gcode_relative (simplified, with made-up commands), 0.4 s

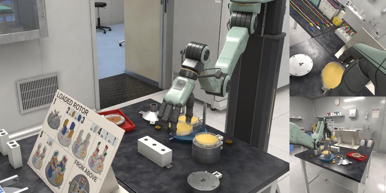R 809 155 178, -1 0 -100, 100 4 -1, 83, tips 20 5 149, 27 107 150, 5 106 150, -16 101 145. Base. Camera 1739 798 749, -70 -61 -38, -66 76 0

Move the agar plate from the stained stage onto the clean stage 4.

G91 G1 X18.3 Y84.3 Z-25.7 A0.1 B-0.1 C-6.2 S68.4
